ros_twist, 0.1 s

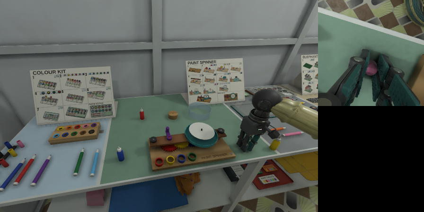R 474 -491 820, -1 1 -100, 4 100 1, 16. Base. Camera 137 -20 1305, 82 -18 -54, -21 -98 0

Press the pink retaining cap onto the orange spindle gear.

twist: {linear: {x: 0.000, y: 0.000, z: 0.000}, angular: {x: 0.00, y: 0.00, z: 0.00}}
gripper: {position: 0.000}
cmd_vel: {linear: {x: 0.000, y: 0.000}, angular: {z: 0.00}}
